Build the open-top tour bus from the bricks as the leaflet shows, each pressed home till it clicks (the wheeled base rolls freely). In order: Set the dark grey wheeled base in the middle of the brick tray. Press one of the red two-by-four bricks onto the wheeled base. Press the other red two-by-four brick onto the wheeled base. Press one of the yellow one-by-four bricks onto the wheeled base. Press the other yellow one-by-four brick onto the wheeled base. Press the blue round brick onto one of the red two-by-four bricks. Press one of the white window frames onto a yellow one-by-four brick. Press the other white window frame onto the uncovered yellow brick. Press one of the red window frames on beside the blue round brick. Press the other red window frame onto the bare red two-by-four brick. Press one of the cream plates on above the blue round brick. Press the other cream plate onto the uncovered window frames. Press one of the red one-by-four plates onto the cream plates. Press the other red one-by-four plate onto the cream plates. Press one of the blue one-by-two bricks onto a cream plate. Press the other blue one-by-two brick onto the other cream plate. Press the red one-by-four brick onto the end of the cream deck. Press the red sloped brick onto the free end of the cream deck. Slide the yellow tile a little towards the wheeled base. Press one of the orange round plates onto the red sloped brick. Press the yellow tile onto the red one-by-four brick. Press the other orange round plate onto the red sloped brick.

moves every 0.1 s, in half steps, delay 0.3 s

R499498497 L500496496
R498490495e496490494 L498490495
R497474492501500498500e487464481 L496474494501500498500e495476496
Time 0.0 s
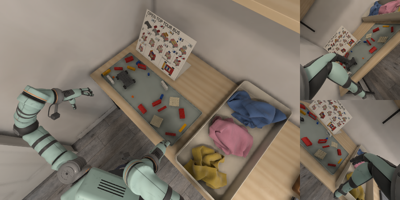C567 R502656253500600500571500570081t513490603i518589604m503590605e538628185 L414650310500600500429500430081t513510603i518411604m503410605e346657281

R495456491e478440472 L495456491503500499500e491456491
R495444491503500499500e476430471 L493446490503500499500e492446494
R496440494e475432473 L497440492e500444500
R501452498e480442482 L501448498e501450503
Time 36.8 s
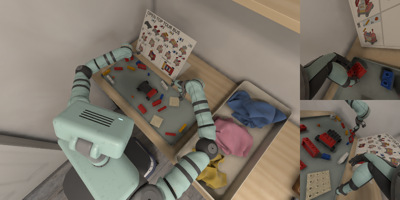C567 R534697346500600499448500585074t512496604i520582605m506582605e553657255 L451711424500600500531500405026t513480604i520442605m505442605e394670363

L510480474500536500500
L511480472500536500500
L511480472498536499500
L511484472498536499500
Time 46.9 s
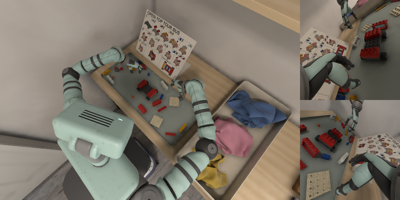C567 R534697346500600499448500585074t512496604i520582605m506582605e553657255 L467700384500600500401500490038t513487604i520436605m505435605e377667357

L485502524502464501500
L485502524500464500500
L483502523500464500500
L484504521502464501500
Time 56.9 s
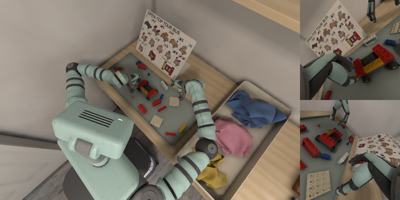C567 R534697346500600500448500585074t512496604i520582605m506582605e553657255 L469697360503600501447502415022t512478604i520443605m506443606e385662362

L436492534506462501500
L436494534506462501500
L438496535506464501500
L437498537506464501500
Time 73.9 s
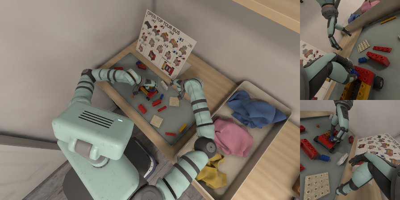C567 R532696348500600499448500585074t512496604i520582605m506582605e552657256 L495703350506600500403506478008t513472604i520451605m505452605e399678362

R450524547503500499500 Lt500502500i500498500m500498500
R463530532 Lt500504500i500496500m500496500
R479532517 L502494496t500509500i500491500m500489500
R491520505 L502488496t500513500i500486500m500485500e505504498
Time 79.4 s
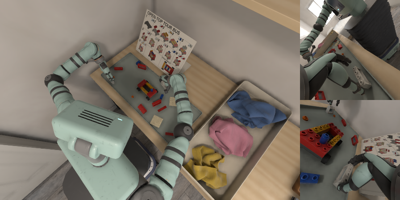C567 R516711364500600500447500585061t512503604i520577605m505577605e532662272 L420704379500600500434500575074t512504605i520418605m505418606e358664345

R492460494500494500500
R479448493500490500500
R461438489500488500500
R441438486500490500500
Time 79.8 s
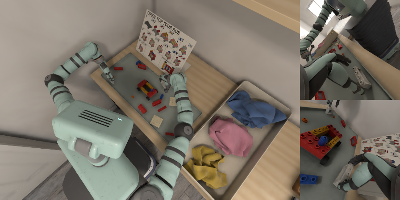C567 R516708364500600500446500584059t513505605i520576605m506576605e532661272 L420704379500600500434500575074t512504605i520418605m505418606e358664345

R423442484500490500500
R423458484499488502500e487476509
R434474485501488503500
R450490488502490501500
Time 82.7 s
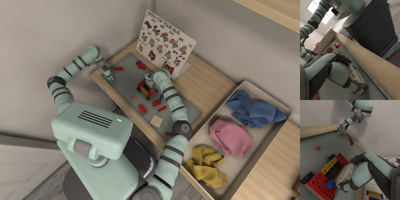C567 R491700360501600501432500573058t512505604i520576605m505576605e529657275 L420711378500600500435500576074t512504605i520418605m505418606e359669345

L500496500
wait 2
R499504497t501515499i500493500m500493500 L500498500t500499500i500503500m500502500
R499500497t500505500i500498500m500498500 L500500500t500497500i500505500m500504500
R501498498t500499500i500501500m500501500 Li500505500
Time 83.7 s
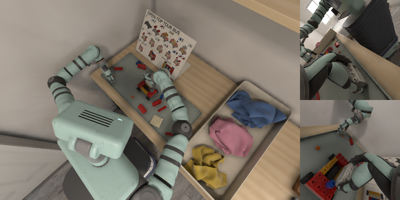C567 R491699360501600500432500573061t512503604i520577605m505577605e529657275 L420711379500600500435500576067t513501605i520423605m505421606e359669345

R500492496 Lt500502500i500499500m500505500
R499488497 L499492497i500499500m500505500
R499482497 L499486497t500496500i500502500m500501499
R501470494500504500500 L503474495t501487501i499507500m500502499
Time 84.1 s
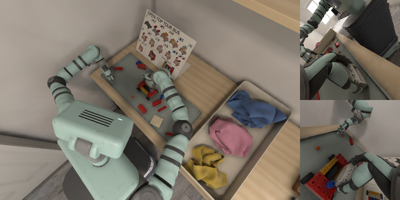C567 R491699360501600500432501573069t512499604i520581605m506580605e530657275 L420711379500600500435500576061t512500605i520427605m505426606e359669344

R505460489500510500500 L508460493t501480500i499510500m500506499
R510468478500522500500 L521448488500498500500t501481500m500508499
R514480469500532500500 L538438480i499510500m500509499e514474517
R518488466500536500500 L556438473
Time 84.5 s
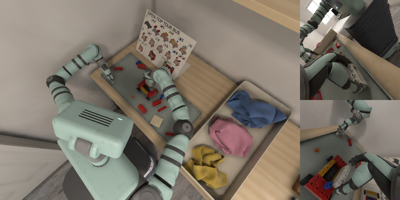C567 R491694360501600500433501575074t512496604i520582605m506582605e530655274 L420708379500600500435500576060t513499605i520427605m505427605e358667345

R519492465500536500500e536470475 L571444467
R517494464499536502500 L579452464500498500500
R517494464499536502500 L583458463
R517496464500538500500 L586466462
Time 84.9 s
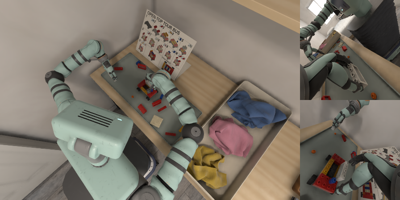C567 R494691354501600500453501588074t512496604i520582605m506582605e539649269 L430695375499600500434499575058t513498605i520427606m505428605e361661348

R518496466500538500500 L586472461
R518498466499536502500 L589476460499498497500
R517498464499536502500 L592480459
R517498464500538500500 L592486459e584536532
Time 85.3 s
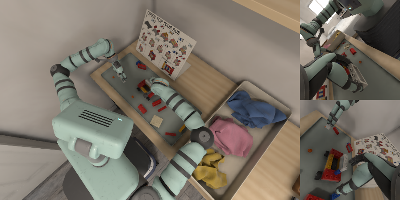C567 R498690346501600500480500598074t512496604i520582605m506582605e545642264 L448687367498600500434499575058t513498605i520427606m505428605e369656355

R517500464500538500500 L589490460
R516500466500538500500 L581496463501498498500
R516502466500536500500 L568502467
R516502466498536499500 L548510476
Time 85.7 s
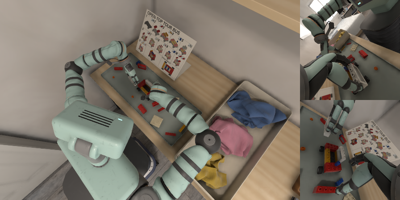C567 R502690340500600500504500600074t512496604i520582605m506582605e549637260 L466684359499600500433499574058t513498605i520427606m505428605e385660362

R517502464498538499500 L532514484
R516504466500538500500 L515508491
R516506466500536500500 Lt500483500i499510499
R515508467500536500500
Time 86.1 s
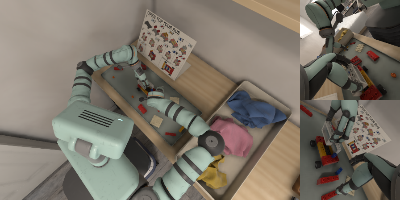C567 R506692332500600500535500594074t512496604i520582605m506582605e549632258 L481686353499600500432499574058t513498605i520427606m505428605e399664365

R515512467500536500500
R512514475500532500500
R508516484500526500500
R504510491500516500500
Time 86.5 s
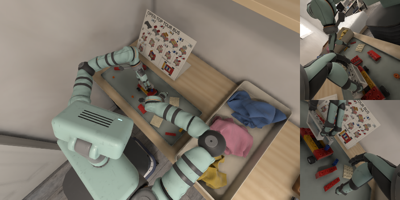C567 R510694325500600500560500580074t512496604i520582605m506582605e549628257 L482687352499600500432500574058t512498605i520428605m505428605e400665365

Lt502482499i498513499m501503499
hold
hold
hold
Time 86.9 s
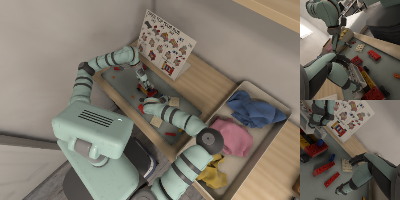C567 R511697322500600500572500569074t512496604i520582605m506582605e547627259 L482687352499600500432500574055t511497605i521427605m505433605e400665365

hold
hold
R499498497
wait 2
L503500497496492505500
L505506498494486508500t503483499m500502500
L503518497495490506500
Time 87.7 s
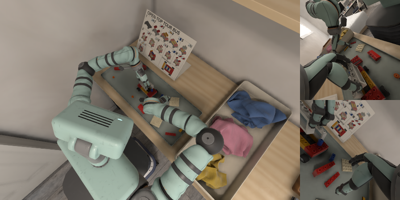C567 R511697322500600500572500569074t512496604i520582605m506582605e546627259 L482687352499600500432500574055t511497605i521427605m505433604e400665365

L501532498
L499540497500498500500
L499538497
L499522497
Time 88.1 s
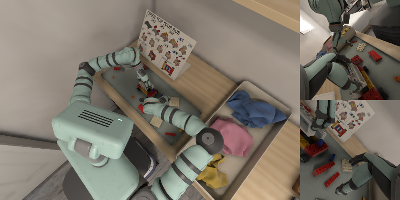C567 R511697322500600500572500569074t512496604i520582605m506582605e546627259 L483688352496600497428499569055t512497605i521427605m505433604e401666365

L499508497
L499504497
L499504497
L501502498
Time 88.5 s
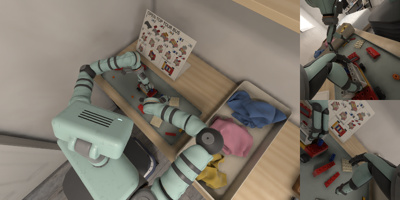C567 R511697322500600500572500569074t512496604i520582605m506582605e546627259 L483697352495600496427499568055t512497605i521427605m505433605e400671364

L501502498
hold
hold
hold
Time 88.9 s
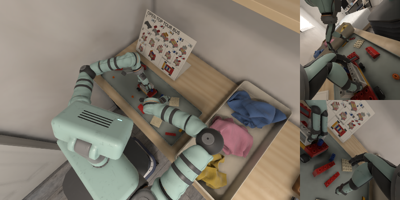C567 R511697322500600500572500569074t512496604i520582605m506582605e546627259 L483698352496600496427499568055t513497604i521426605m505433605e400671364

L499496497
L499492497
L501494498500504500500
L501496498500506500500
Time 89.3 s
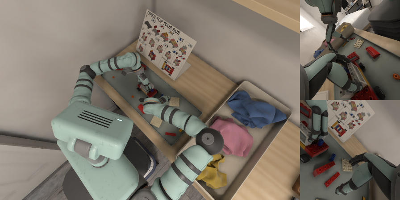C567 R511697322500600500572500569074t512496604i520582605m506582605e546627259 L483698352495600496427499568054t513497604i521426605m505433605e400671364

L499500497
L499504497
Li497515499m501501500
hold
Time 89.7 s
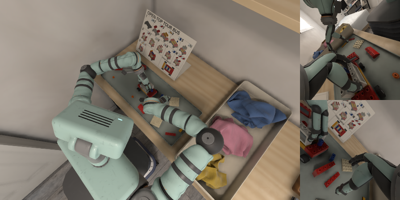C567 R511697322500600500572500569074t512496604i520582605m506582605e546627259 L483698352495600496429499570054t513497604i521426605m505433605e400671364

hold
L501506498
L499512497
L499514497
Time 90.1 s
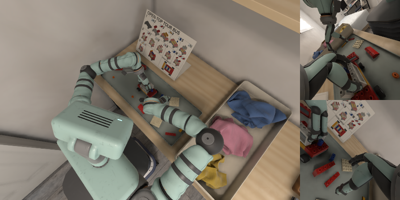C567 R511697322500600500572500569074t512496604i520582605m506582605e546627259 L483698352495600496429499570054t513496604i520426605m505433605e400671364

L499514497
hold
hold
hold
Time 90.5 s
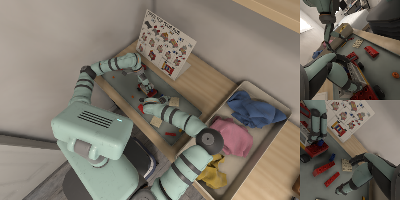C567 R511697322500600500572500569074t512496604i520582605m506582605e546627259 L483699352496600496429499570054t513497604i520426605m505433605e400672364

R484498515500512500500 L498504499t501488501i499511500
R471500530500522500500 L498500499t500496500i499504500
R464508534500526500500 L498498499t500501500i500499500m500499500
R466518531500526500500 L499496497t500501500i500499500m500498500
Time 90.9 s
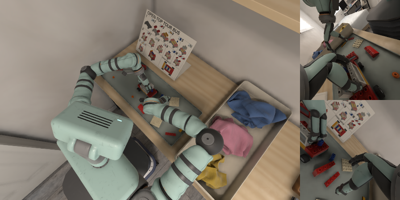C567 R511697322500600500573500568074t512496604i520582605m506582605e546627259 L483700352495600496429499570054t513497604i520426605m505433604e400672364

R477528520500526500500 L500494496t500501500i500498500m500497500
R487530509500524500500 L500492496t500502500i500498500m500497500
R492518503502516501500 Lt500505500i500495500m500491500
L500494496t500506500i500493500m500484500
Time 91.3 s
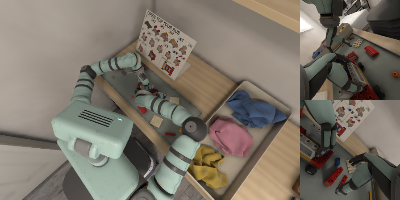C567 R504700330500600500584500555074t512496604i520582605m506582605e535627269 L483700353495600496429499570057t513499604i520425605m505433604e400672364

L500488496t500503500i500495500m501483500
L501480498m501486499
L498468504500498500500i500501500m501497500
L498458514500496500500m500503500
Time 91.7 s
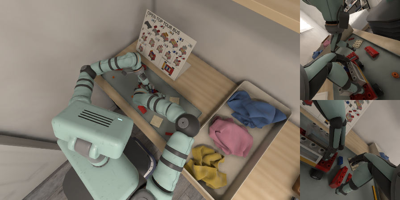C567 R502704331500600500590500544074t512496604i520582605m506582605e529629273 L483699352495600496429499570069t513503604i520419605m505424605e400671364

L493466543503490499500m500505501e500486504
L490480575503484499500
L487492591501480498500
L488498593503480497500m500501500
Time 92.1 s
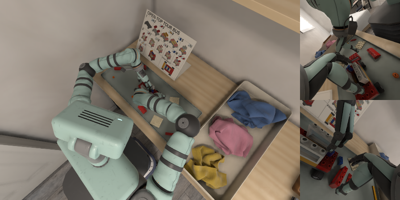C567 R502704331500600500590500544074t512496604i520582605m506582605e529629273 L483693354495600496428499569075t513504604i520418605m506414605e400667365

L487506591503482497500
L488512589503482499500
L488516589504480500500
L488522587505480498500
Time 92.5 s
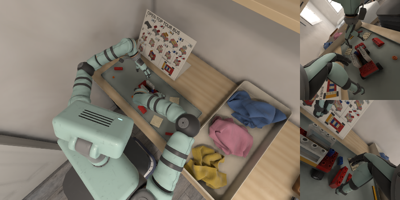C567 R502704331500600500590500544074t512496604i520582605m506582605e530629273 L480691376498600497418500558074t513504604i520418605m505417605e399666365

L489530581505482498500
L491536571504482500500
L493538548504482500500
L497534525504486500500
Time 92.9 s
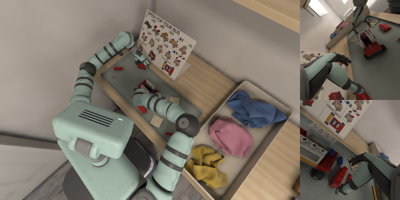C567 R502704331500600500590500544074t512496604i520582605m506582605e530629273 L478695393499600498412500547073t513504604i520418605m505417605e402666365

L498520508
hold
hold
hold
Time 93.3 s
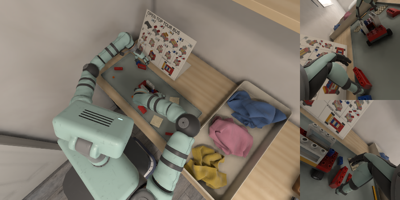C567 R502704331500600500590500544074t512496604i520582605m506582605e530629273 L476704405500600499407500536073t513504604i520418605m505417605e405669365

hold
L499496497500498500500
R501506498
R502522496
R500530496
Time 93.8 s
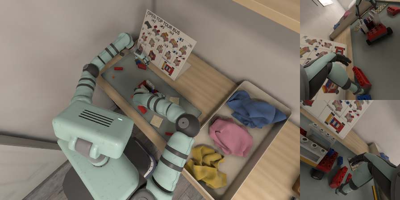C567 R502704331500600500590500544074t512496604i520582605m506582605e530629273 L476705405500600500406500535073t513504604i520418605m505417605e405670365

R499526497
R501514498
hold
R500498496
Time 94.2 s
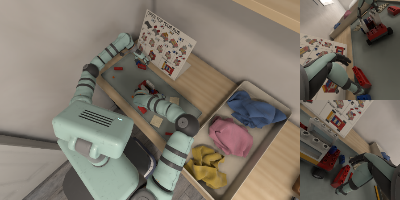C567 R502709331500600500590500544074t512496604i520582605m506582605e530632274 L476705405500600500406500534073t513504604i520418605m505417605e405670365

hold
hold
R499498497t500506500i500494500m500494500 L498482479
R499500497 L494470460
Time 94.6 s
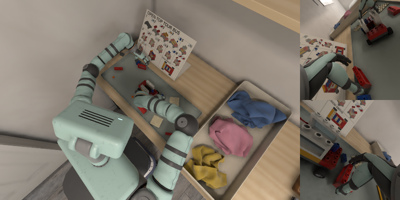C567 R502711331500600500590500544074t512496604i520582605m506582605e529634274 L476705405500600500406500534073t513504604i520418605m505417605e405670365

Rt500506500i500494500 L490470436501498498500
Rt500505500i500494500m500495500 L488476415501496498500
Rt500501500i500494500m500495500 L486486406
Rt500502500i500499500m500499500 L488492406498498499500
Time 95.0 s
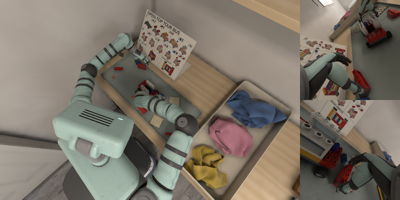C567 R502711331500600500590500544065t513500604i520578605m506578605e529634274 L476702401499600500406499534073t513504604i520418605m505417605e401669365

Rt501510500i500497500m500498500 L489498414497498501500
R501496498t501518500i500495501m500495500 L490502427497498501500
R501492498t501521499i499491500m500492499 L492508446498498499500
R499486497501498498500i499490500 L495512463498498499500
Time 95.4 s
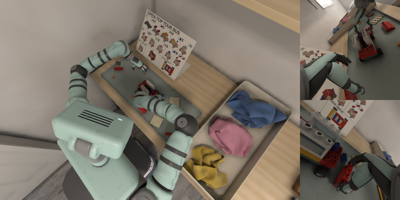C567 R502711331500600500590500544061t512501604i520574605m506575605e529634274 L473699383500600501405500532073t513504604i520418605m505417605e387667362

R498474499501494498500i499488500m500490499 L498514479
R500460500500490500500t501519499i499489500 L499514493
R497448505500488500500 L499510497
R495440511500484500500 L499504497
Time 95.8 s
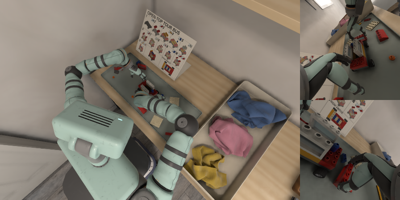C567 R502710331500600500589500545059t513504604i520575605m506575605e529633274 L472701371500600500405500530073t513504604i520418605m505417605e381667360

R492438518500484500500 L499500497
R487442523500484500500
R486446531500484500500
R485452537500484500500
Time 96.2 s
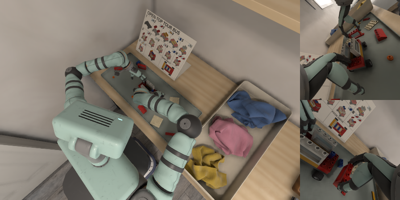C567 R502702333500600500586500552058t513504604i520575605m506575605e531628272 L472704370500600500405500530073t513504604i520418605m505417605e381668359

R486468535500486500500
R487482527502488501500
R494490513 Lm500501501
hold
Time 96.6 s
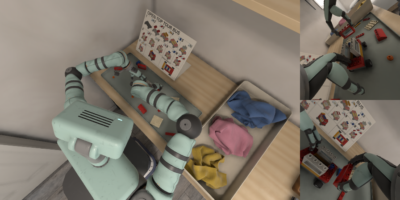C567 R499689340500600499578500563058t513504604i520575605m506575605e529625272 L471704370500600500405500530074t513504604i520418605m505417605e381668359

R499498497
R499498497
hold
R499504497 Lm500501500
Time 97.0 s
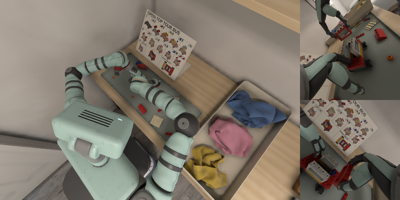C567 R497687344500600500574500567058t513504604i520575605m506575605e528626273 L471704370500600500405501530074t513504604i520418605m505417605e381668359

R500526496498498499500
R502544496
R502538496
R501524498
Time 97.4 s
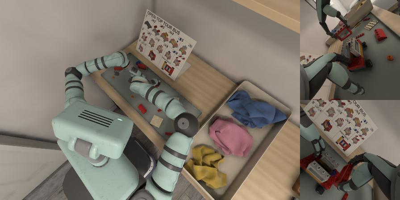C567 R497687344500600500574500567058t513504604i520575605m506575605e528626273 L471704370501600500405501530073t513504604i520418605m505417605e381668359

R499516497
R499510497
R499506497
R499506497
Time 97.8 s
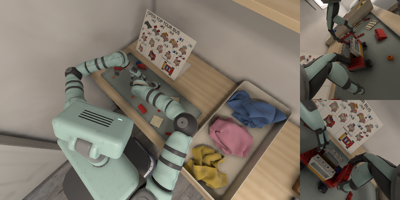C567 R497695344500600499574500568058t513504604i520575605m506575605e528631274 L472704370501600500405501530073t513504604i520418605m505418605e381668359

hold
hold
R501500498
R501496498
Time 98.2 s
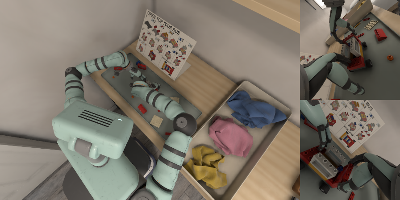C567 R497698344501600499573500568058t513504604i520575605m506575605e528632275 L471704370500600500405500530073t513504604i520418605m505418605e381668359

R501492498
R501494498500502500500
R501496498
R501500498
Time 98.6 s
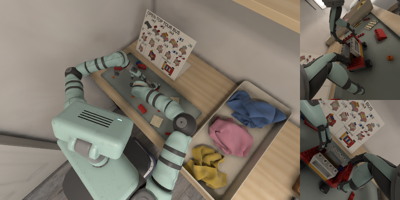C567 R497698344500600499574500568058t513504604i520575605m506575605e528632275 L471704370501600500405501530073t513504604i520418605m505418605e381668359

R499502497 Lm500500501
R499502497
hold
hold
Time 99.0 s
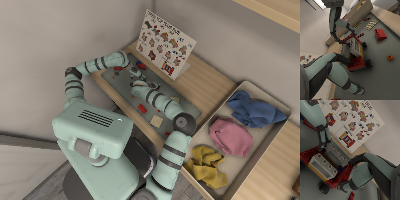C567 R497698345501600499574500567058t513504604i520575605m506575605e527632275 L471704370500600500405501530073t513504604i520418605m505418605e381668359

R500506496
R500512496
R499514497
R499516497
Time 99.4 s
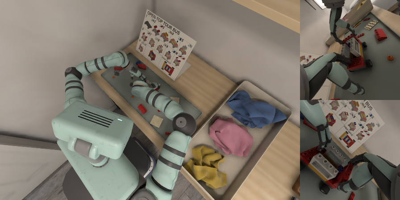C567 R497698345501600499574500567058t513504604i520575605m506575605e527632275 L471704370501600500405501530073t513504604i520418605m505418606e381668359

hold
Lm501500500
hold
hold
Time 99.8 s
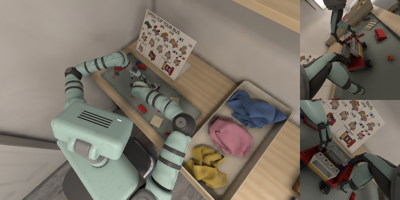C567 R497699345501600500574499567058t512504604i520575605m506575605e527633275 L471704370501600500405501530073t513504604i520418605m505418606e381668359

R499508497t500510500i500495500m500495500
R499502497t500501500i500500501m500500501
R499500497t500499500i500501500m500501500 L501498498
R500498496t500499500i500501500m500501500 L501496498
R500494496t500498500i500502499m500502499 L499488497m500500499
Rt500498500i500503500m500503500 L500480500
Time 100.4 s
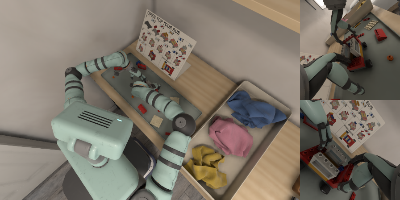C567 R497699345501600500574500567060t512503604i520575605m506575605e527633275 L471704370501600500405501530073t513504604i520418605m506418605e381669359

R500492496t500496500i500504500m500504500 L501476516
L505478537m499499500
R501490498t501498500 L509484557500502500500
R501482498 L511492571502504501500
